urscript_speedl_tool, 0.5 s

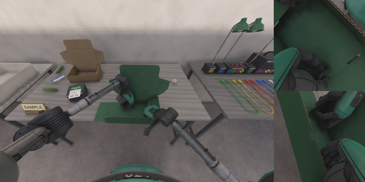R 80 544 286, 15 98 10, -60 1 80, 53, tips 15 13 124, 21 81 126, 4 81 125, -12 83 121, -27 83 110. L -97 552 397, -54 84 10, -84 -54 7, 23, tips 23 -45 122, 24 -65 123, 0 -102 125, -13 -107 122, -28 -103 103. Base. Head 0 43. Camera 1377, 0 72 69, 100 0 0

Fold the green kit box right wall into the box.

speedl(in_tool([-0.003, -0.007, 0.019, 0.10, 0.00, -0.02]), a=5) # right
rq_move(112) # right
set_thumb([0.000, 0.000, 0.000]) # right
set_index([0.000, 0.000, 0.000]) # right
set_middle([0.000, 0.000, 0.000]) # right
set_ring([-0.002, 0.000, 0.000]) # right
set_little([0.000, 0.000, 0.000]) # right
speedl(in_tool([0.000, 0.000, 0.000, 0.00, 0.00, 0.00]), a=5) # left
rq_move(233) # left
set_thumb([0.000, 0.000, 0.000]) # left
set_index([0.000, 0.000, 0.000]) # left
set_middle([0.000, 0.000, 0.000]) # left
set_ring([0.000, 0.000, 0.000]) # left
set_little([0.000, 0.000, 0.000]) # left
set_base([0.000, 0.000, 0.000])
set_head([0.00, 0.00])
